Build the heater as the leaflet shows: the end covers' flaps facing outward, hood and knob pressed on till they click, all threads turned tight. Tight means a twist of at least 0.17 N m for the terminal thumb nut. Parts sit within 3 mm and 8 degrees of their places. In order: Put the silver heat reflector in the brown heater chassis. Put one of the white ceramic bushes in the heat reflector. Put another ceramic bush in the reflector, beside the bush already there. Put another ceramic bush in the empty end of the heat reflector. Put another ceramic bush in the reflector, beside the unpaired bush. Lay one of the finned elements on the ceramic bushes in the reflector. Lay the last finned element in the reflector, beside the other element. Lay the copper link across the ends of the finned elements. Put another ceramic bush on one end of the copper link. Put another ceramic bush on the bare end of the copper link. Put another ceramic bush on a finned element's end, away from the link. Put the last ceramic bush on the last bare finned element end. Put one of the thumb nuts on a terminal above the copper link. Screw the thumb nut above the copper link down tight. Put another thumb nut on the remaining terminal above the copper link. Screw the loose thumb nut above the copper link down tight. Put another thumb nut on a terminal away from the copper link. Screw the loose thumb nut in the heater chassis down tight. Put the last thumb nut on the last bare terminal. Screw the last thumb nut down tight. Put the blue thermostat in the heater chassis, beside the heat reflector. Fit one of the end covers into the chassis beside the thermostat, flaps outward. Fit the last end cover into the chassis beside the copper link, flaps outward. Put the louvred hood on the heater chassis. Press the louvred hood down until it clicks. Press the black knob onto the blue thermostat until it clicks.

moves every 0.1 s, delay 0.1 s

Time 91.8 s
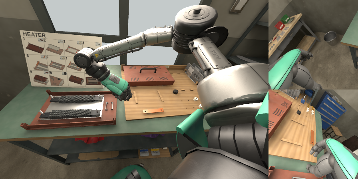C544 R495589320505600505597496474029t515525625i524569625m506569626r490540566l479539559e542515322 L370572226501600499592499460096t515512623i521394624m504394625r487393622l472396602e410529132 E465537

R549501496499551503500
R553503495498551503500
R558503495499549503500
R562509494499545502500
R553519493499533502500
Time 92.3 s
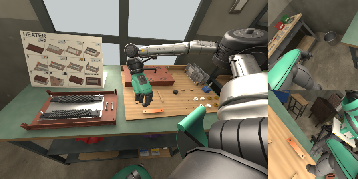C544 R519590318502600501547500412029t515525625i524569625m506569626r490540566l479539559e580522316 L370572226501600499592499460096t515512623i521394624m504394625r487393622l472396602e411528132 E465537

R540527494499519501500
R522520497499508499500
R507507500500503499500
hold
hold
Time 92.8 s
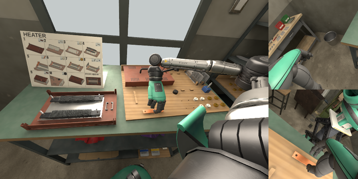C544 R536598316500600500515500401029t515525625i524569625m506569626r490540566l479539559e600534303 L370572226501600499592499460096t515512623i521394624m504394625r487393622l472396602e411528132 E465537

R500507500499499500500
R500514500
R500518500
R500518500t500504500i500497500m500496500e496505502
R500513500t500506500i500495500m500494500
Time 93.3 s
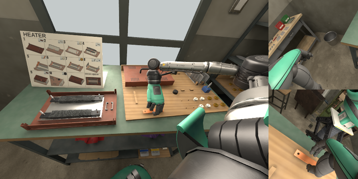C544 R536604316500600499516499401029t515525625i524569625m506569626r490540566l479539559e599534304 L370572226501600499592499460096t515512623i521394624m504394625r487393622l472396602e410528132 E465537

R500507500i500495500
R500502500t500505500i500495500m500494500
R500502500t499500500i500494500m500499500
Rt500505498i500498499m500497498r500500499
R500501500t501512496i499496498m500495497r500500497l500500498
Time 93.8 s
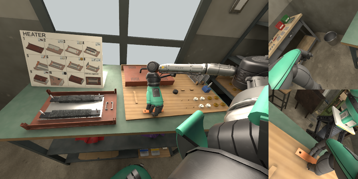C544 R536607316500600499516499401019t515528625i524563626m506563626r490540566l479539559e598535305 L370572226501600499592499460096t515512623i521394624m504394625r487393622l472396602e410528132 E465537

Rt502517495i499495498m500493497
Rr500500497l501500497
R500499500t501514496i499494498r500500497
R500494500r500500497l501501498
R498487500r500500497l500500498
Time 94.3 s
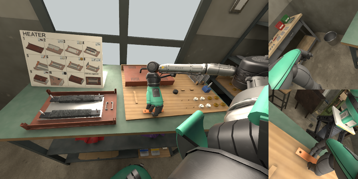C544 R536607316500600499516499401017t515531624i524563625m506563625r490540562l479539556e598535305 L370572226501600499592499460096t515512623i521394624m504394625r487393622l472396602e410528132 E465537

R485474499500502500500
R469465499500505500500r500500497l500500498
R452469499500510500500
R440479498500515500500
R434489498500520500500r500501498l500501498
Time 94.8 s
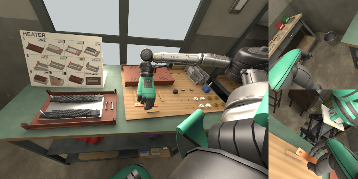C544 R521594316500600499505499400017t515531624i524563625m506563625r490540559l479540553e593531309 L370572226501600499592499460096t515512623i521394624m504394625r487393622l472396602e410528132 E465537

R433494498500524500500
R434498498500528501500
R433499498500530501500
R433500498500532501500r499501499l500501499e467492511
R433499498501534501500e466491509
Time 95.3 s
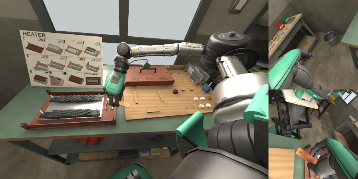C544 R486591314502600499460500409017t515531624i524563625m506563625r490541557l478541552e573526320 L370572226501600498592499460096t515512623i521394624m504394625r487393622l472396602e410528132 E465537

R433500498501535501500e467488506
R433500498501534501500r500502499 Le500501499
R433499498501532502500
R433501498501531501500
R432500498501529501500
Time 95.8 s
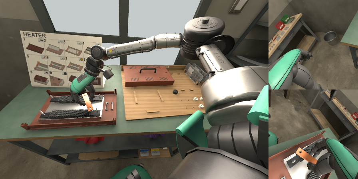C544 R455592313502600499418501442017t515531624i524563625m506563625r490543556l478542551e552520323 L370572226501600498592499460096t515512623i521394624m504394625r487393622l472396602e410529132 E465537

R432500498501526501500
R433500498501522502500
R435500499502517502500
R442505499502511501500
R453510499501507501500
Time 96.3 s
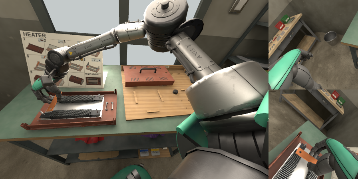C544 R417592312502600499401501483017t515531624i524563625m506563625r490543556l478542551e521513317 L370572226501600498592499460096t515512623i521394624m504394625r487393622l472396602e410529132 E465537

R473508500
hold
R500500502
hold
hold
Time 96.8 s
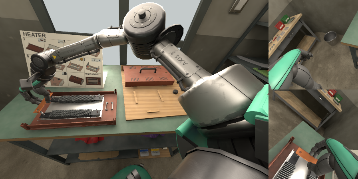C544 R407595311501600499401501487017t515531624i524563625m506563625r490543556l478542551e510518312 L370572226501600499592499460096t515512623i521394624m504394625r487393622l472396602e410529132 E465537

R500501501501499500500
R501502503500498500500
R501503502500498500500
R501504501
R501504500
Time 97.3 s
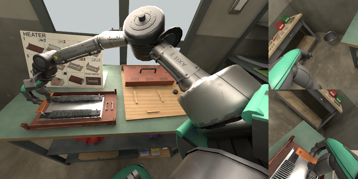C544 R407596312501600500401501485017t515531624i524563625m506563625r490543556l478542551e510519312 L370572226501600499592499460096t515512623i521394624m504394625r487393622l472396602e410529132 E465537

R501503500
R500503500
R499502500
R500501500
R501502500
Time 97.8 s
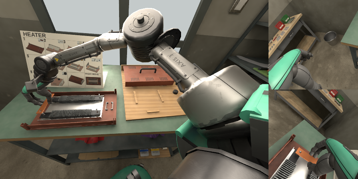C544 R407598312501600500401501485017t516531624i524563625m506563625r490543556l478542551e509520312 L370572226501600499592499460096t515512623i521394624m504394625r487393622l472396602e410529132 E465537

R501503500
R500504500
R500503500
hold
hold
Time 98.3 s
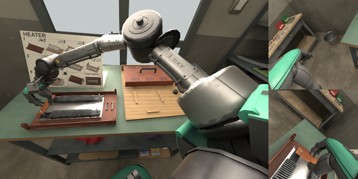C544 R407599312501600500401501485017t515531624i524563625m506563625r490543556l478542551e509521312 L370572226501600499592499460096t515512623i521394624m504394625r487393622l472396602e410529132 E465537

hold
R500508500501499501500
R500515499t501510497i500495499m499495498
R500514499501499501500t500503499i500498499m500498499
R499506500t500499500i500501500m500501500
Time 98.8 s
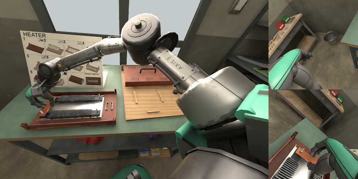C544 R407603312500600501401500484017t516531624i524564625m506563625r490543556l478542551e509522312 L370572226501600499592499460096t515512623i521394624m504394625r487393622l472396602e410529132 E465537

R500502500t500499500
Rt500499500i500502500m500502500
Rt500498500i500503500m500503500
hold
R500498500i500501500
R500491499t500499500m500502500r500499502l500499501
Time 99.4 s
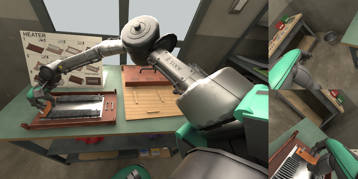C544 R407604312499600501401499484024t516527624i524567625m506566625r490543556l478542551e508523312 L370572226501600499592499460096t515512623i521394624m504394625r487393622l472396602e410529132 E465537

R504483500i500501500m500501500r500498506l501498505
R523479503r500498504l500498504
R545480507t500499500r500498507l501498504
R562488510500501500500l500499504
R569495511500502499500r500499505
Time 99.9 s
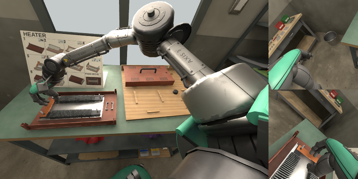C544 R416597314499600501401499484026t515527624i524568625m506568625r490541561l478539555e518515315 L370572226501600499592498460096t515512623i521394624m504394625r487393622l472396602e411529132 E465537

R572499511499502499500r500500502l500501503
R572500510499502499500r500500502l501500502
R572501510500502499500r500500501
R572500510500503499500
R573500511499503499500
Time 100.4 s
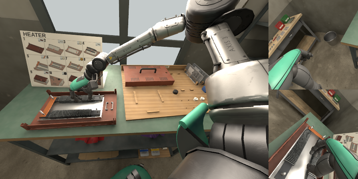C544 R453596319499600502401499488027t515526624i524568625m506568625r490540566l479539560e550505319 L370572226501600499592499460096t515512623i521394624m504394625r487393622l472396602e410529132 E465537

R572500510499503498500e581528487
R571501510499503498500e586547479
R570501511500504498500e582562468
R567501510499503499500e571570457
R566501509499503499500e556570449
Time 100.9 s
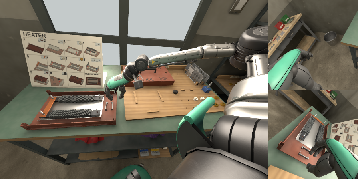C544 R489595324499600501400499494027t515526624i524568625m506568625r490540566l479539560e592523309 L370572226501600499592499460096t515512623i521394624m504394625r487393622l472396602e410529132 E465537

R567501509499503498500e543557444
R571501511500504498500e532535443
R574502511500504497500e525521445
R574500512500504498500e518515449
R574500511499504498500e511516455
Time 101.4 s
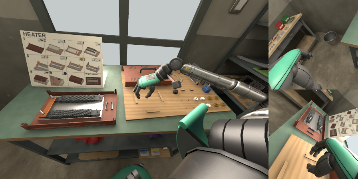C544 R525595330499600501400499501027t515526624i524568625m506568625r490540566l479539560e614549279 L370572226501600499592499460096t515512623i521394624m504394625r487393622l472396602e410529132 E465537

R574500511499504498500e506515462
R573501511499503498500e503511471
R573501511499503498500e502506478
R573500511e501503486
R573500511499502499500e501500492
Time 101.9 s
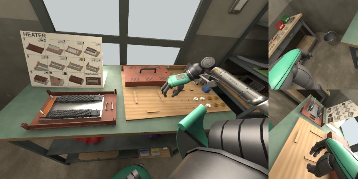C544 R562595335500600501400500507027t515526624i524568625m506568625r490540566l479539560e618556260 L370572226501600499592499460096t515512623i521394624m504394625r487393622l472396602e410529132 E465537

R573500511500502499500e501497498
R573501511500502499500e501495504
R567504510e500496510
R557509508
R538509505
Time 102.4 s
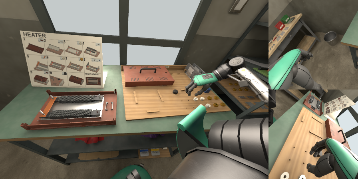C544 R599596341500600500401500511027t515526624i524568625m506568625r490540566l479539560e618555260 L370572226501600499592499460096t515512623i521394624m504394625r487393622l472396602e410529132 E465537

R517504502
hold
hold
R501507500499501499500
R501514501
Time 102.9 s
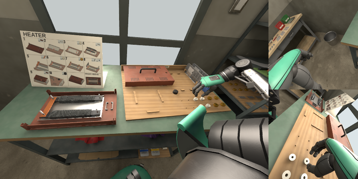C544 R608598342501600500401501510027t515526624i524568625m506568625r490540566l479539560e618554263 L370572226501600499592499460096t515512623i521394624m504394625r487393622l472396602e410529132 E465537

R500518501
R500518500t500502500i500498500m500497500e498507500
R500513499t500504500i500496500m500495500e498507499
R500507500t500504500m500495500e499503499
R500503500t500504500i500496500m500495500
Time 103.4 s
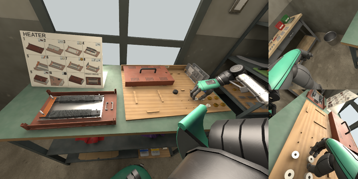C544 R609606342501600499401501511023t515527624i524566625m506565625r490540566l479539560e617556263 L370572226501600499592499460096t515512623i521394624m504394625r487393622l472396602e410529132 E465537

R500502500t500504500i500496500m500495500
Ri500496500m500494500
Rt499499500i500496500m500500499
Rt500502500i499500500m500498499
Rt500507498i499499499m500496498r500500499l500500499
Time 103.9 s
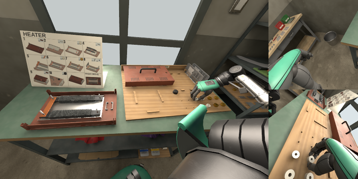C544 R609607343501600499401501511016t515530625i524561625m506561626r490540566l479539560e617556263 L370572226501600499592499460096t515512623i521394624m504394625r487393622l472396602e410529132 E465537

Rt501512497i499497499m500494498r500500497l500500497
Rt501509497l501500497
R500497500r500500497
R500491500t500507498r500500497l501501497
R500488500
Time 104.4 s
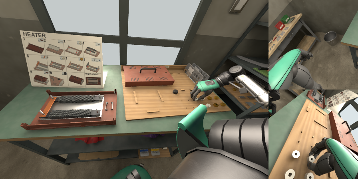C544 R609606343501600499401501511014t516532624i524562625m507561626r490540563l479539557e617556263 L370572226501600499592499460096t515512623i521394624m504394625r487393622l472396602e410529132 E465537

R500490500r500500497
R492484498r500500497l500500498
R478469496e501500494
R461464492500499500500
R446471489500498500500t500508498r500501498l500501498
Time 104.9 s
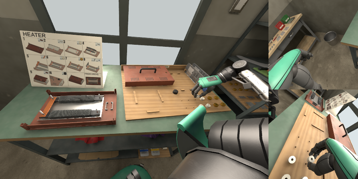C544 R604597342501600499401501511014t515531624i524561625m507560626r490540559l479540553e618554261 L370572226501600498592499460096t515512623i521394624m504394625r487393622l472396602e410529132 E465537

R438482487500497500500t501509498i499496499e500502493
R434490486500497500500t501510497m499494497e499504497
R433495487500496501500t501511497i499495498r499501499l500501499e499502503
R432498486499496501500m499494498e500499507
R432499486499495501500r500501499e499497515
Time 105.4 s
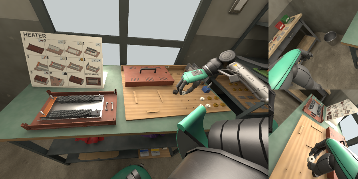C544 R573588335502600500400502506014t516532624i523561625m506560625r490541557l479541551e618555259 L370572226501600499592499460096t515512623i521394624m504394625r487393622l472396602e410529132 E465537

R432500486500495501500r500502499e498494521
R432500487500494501500e498490527
R432500487500494501500e495486535
R432500486500494502500e491484540
R432501486500493502500e486479546
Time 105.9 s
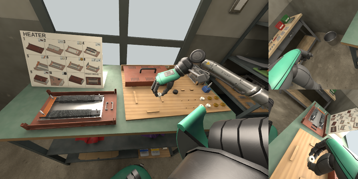C544 R541588329503600499400503497013t516532624i523561625m506560626r490543556l478541551e617550272 L370572226501600499592499460096t515512623i521394624m504394625r487393622l472396602e410529132 E465537

R432500487500493501500e478474553
R432500487500493501500
R432500487501494501500
R432501486501494501500
R432500486500494501500
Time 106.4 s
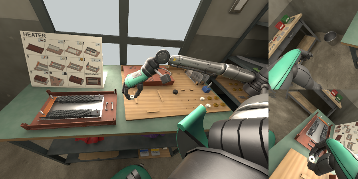C544 R502588321502600500401502484013t516532624i523561625m506560626r490543556l478541551e604536299 L370572226501600499592499460096t515512623i521394624m504394625r487393622l472396602e410529132 E465537

R432500487500494501500
R432500487500494502500e434475535
R432500487500494502500e432478527
R432499487501494501500
R432500487501495501500t500510497
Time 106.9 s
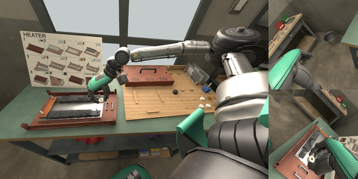C544 R467588313502600499404502473013t516532624i523561625m506560626r490543556l478541551e571522320 L370572226501600498592499460096t515512623i521394624m504394625r487393622l472396602e410529132 E465537

R431500487501496502500
R431500487501497502500
R431500487501497501500
R431499488501497501500
R436503488
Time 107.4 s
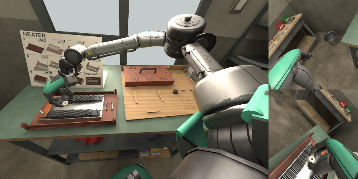C544 R432589306502600500406502465013t515532624i523561625m506560626r490543556l478541551e535520322 L370572226501600498592499460096t515512623i521394624m504394625r487393622l472396602e410529132 E465537

R445508490
R462511493500500501500
R482509498
R495506501501500502500
Rt500508498i500496499m500495498
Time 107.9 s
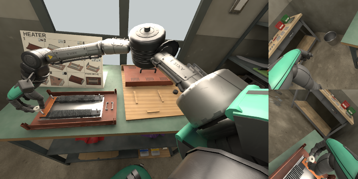C544 R409592301502600499407502464013t515532624i523561625m506560626r490543556l478541551e512527315 L371572226501600499592499460096t515512623i521394624m504394625r487393622l472396602e411529132 E465537

Rt500507498i500497499m501496498
hold
hold
R500500500
R500501501
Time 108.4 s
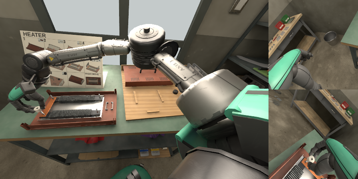C544 R409593301501600500407501464014t515531624i524561625m507560625r490543556l478541551e512527315 L370572226501600499592499460096t515512623i521394624m504394625r487393622l472396602e410529132 E465537

R500502500
R500504500
R500505500
R500506500
R500505499
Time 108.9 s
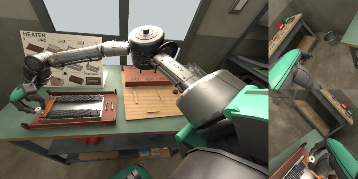C544 R409595301501600500407501464014t515531624i524561625m507560625r490543556l478541551e512528315 L370572226501600499592499460096t515512623i521394624m504394625r487393622l472396602e410529132 E465537

R500504500
hold
R500500500
hold
hold
R500506500
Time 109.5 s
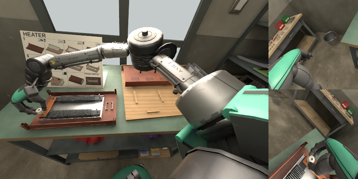C544 R408596301501600500407501464014t515531624i524561625m507560625r490543556l478541551e512529315 L370572226501600499592499460096t515512623i521394624m504394625r487393622l472396602e410529132 E465537

R501514499t501507499m499496499
R501515499t500503500i500499500m500498500
R500509500500500501500t500499500i500501500m500501500
hold
Rt500498500i500502500m500502500
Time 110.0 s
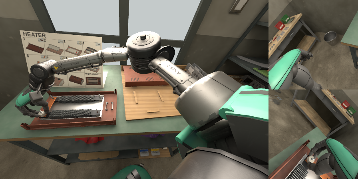C544 R408601301500600500407500463016t515530625i524562625m507561626r490543556l478541551e511531315 L370572226501600499592499460096t515512623i521394624m504394625r487393622l472396602e410529132 E465537

R501500500t500498500i500503500m500502500
Rt500497500i500504500m500504500
Rr500500501l500500501
R500499500i500501500m500504500r500500503l500500503
R500487500r500499504l500499503
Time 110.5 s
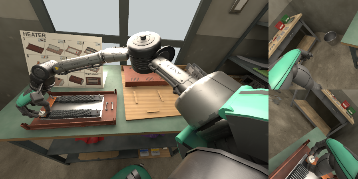C544 R409602301500600500407500464023t515527624i524566625m507565626r490543557l478541551e511531315 L370572226501600499592499460096t515512623i521394624m504394625r487393622l472396602e410529132 E465537

R501470500i499500500r500498507l501498506
R516467502t500499500i500502500l500499503
R537476504r500500503l500500503
R555488508499501500500r500500502l500500502
R564495509499502499500r500500502
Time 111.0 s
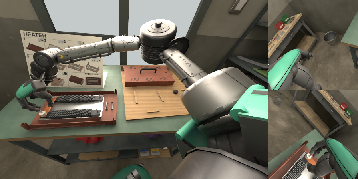C544 R418590302500600500407500464026t515526624i524568625m507567626r490541564l478540557e520524319 L370572226501600499592499460096t515512623i521394624m504394625r487393622l472396602e411529133 E465537

R568499510500503499500
R568500509500503499500r500499501l500500501
R568500508499504499500e568496500
R568501508499504499500e569501494
R569501509499505499500l501499501e570507488
